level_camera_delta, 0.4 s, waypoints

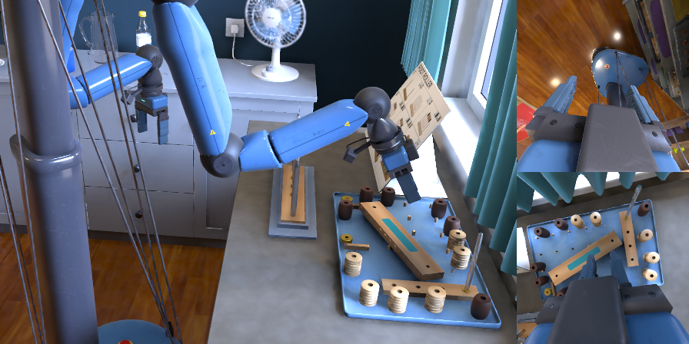R 360 632 1124, 50 87 -3, -7 0 -100, 28. L -273 725 1575, 0 100 0, 68 -1 -73, 94. Base. Camera 832, 2 47 88, 100 -4 0

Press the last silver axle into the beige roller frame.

R605514401500500500500 L500500500 B500500500
